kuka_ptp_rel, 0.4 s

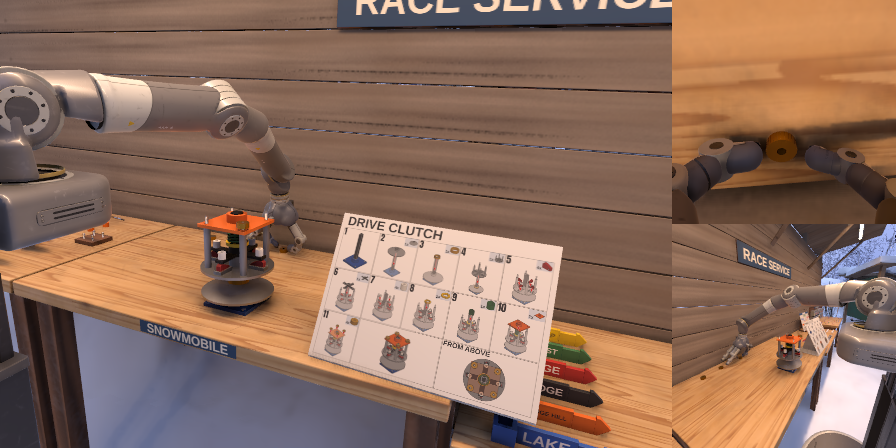R joints 21 85 39 48 -62 54 -85, 840 -63 12, 21 3 -98, 12 99 6, 36, tips 0 -31 158, 30 125 157, 0 29 160, -30 123 159. Torso joints 874. Base. Camera -411 -714 496, 90 34 -27, 36 -93 5

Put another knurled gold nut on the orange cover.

PTP_REL {A1 0.08, A2 0.06, A3 -0.04, A4 0.11, A5 0.00, A6 -0.17, A7 0.06}
GRIP(33.6)
SET_thumb({thumb_x 0.0, thumb_y 2.4, thumb_z 0.0})
SET_middle({middle_x 0.0, middle_y -3.2, middle_z 0.3})
